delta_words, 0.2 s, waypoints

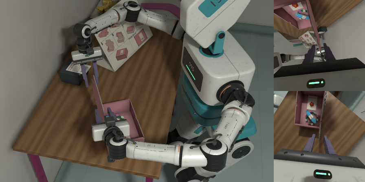R -209 1067 1135, 9 97 -24, -96 2 -27, 37. L -132 979 874, -28 33 90, -96 -8 -27, 38. Base. Camera 1247, 0 70 71, 100 0 0

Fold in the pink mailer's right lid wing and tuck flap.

R right 3 near 6 tipaway 0 close 37 L left 2 down 3 away 8 tipaway 0 close 38 B500500500
